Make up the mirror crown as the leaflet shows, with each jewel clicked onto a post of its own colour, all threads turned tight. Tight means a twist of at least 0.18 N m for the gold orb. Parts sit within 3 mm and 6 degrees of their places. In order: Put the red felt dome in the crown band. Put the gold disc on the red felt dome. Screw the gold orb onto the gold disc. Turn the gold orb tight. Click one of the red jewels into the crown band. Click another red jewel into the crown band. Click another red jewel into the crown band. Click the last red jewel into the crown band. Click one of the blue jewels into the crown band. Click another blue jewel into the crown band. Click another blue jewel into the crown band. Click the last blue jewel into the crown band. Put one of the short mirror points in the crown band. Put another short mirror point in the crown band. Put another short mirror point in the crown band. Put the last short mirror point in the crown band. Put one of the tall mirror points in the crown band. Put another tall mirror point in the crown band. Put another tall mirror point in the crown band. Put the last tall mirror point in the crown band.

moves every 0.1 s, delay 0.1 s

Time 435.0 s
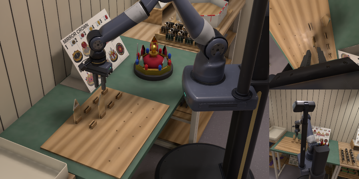C536 R460738584500600501411500545024e528630602

R501510500
R501506501
hold
hold
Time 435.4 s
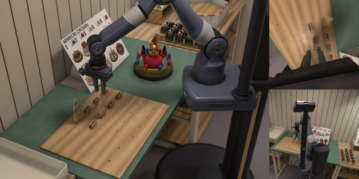C536 R460742584500600501411500545024e526632601

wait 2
R501499502
R502499503
hold
R501499501
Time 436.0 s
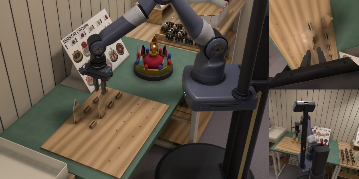C536 R460742584500600501411500545024e526632601

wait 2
R501503500
R500508500500499500500
R500515500
R500519500
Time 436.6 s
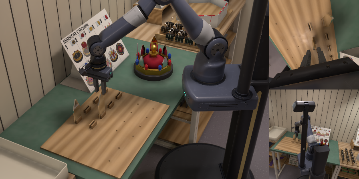C536 R460743584500600501411500545024e525633601

R501520501
R501519501
R501515501
R501508501
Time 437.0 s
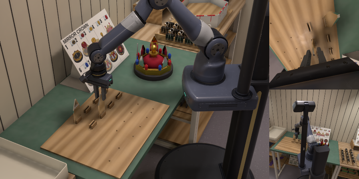C536 R460752584500600501410500545024e521637600

R501503501
hold
hold
R501499500500500501476
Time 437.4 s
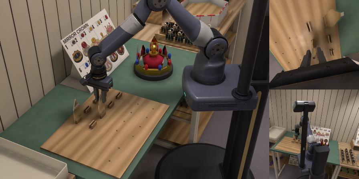C536 R460755584500600501411500545024e520638599

hold
hold
hold
hold
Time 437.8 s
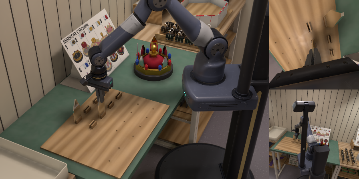C536 R460755584499600501410499545005e520638599

hold
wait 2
R501494501
R501487502
R502478503
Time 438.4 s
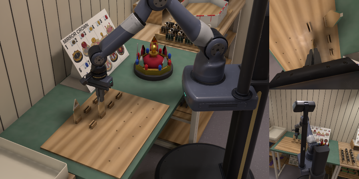C536 R460753584499600501410499545004e520638599

R505471506
R513471517500504500500
R522476528500509500500
R528482535499514500500
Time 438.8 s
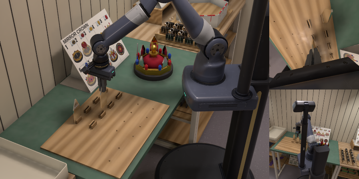C536 R464742589499600501413499548004e527631603

R531487538500518500500
R531490540500519500500
R531491540500519499500
R532491540500518499500
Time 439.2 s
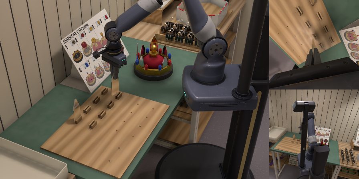C536 R477737606499600500428499570004e539622611

R533491542501518500500
R534491543501518500500
R534491543500518500500
R533491543500518500500
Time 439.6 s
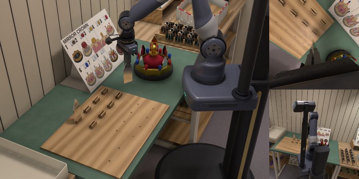C536 R491733624499600500451499587004e551616618

R533491542501518499500
R532492541501519499500
R531492540500519500500
R530492540500519500500
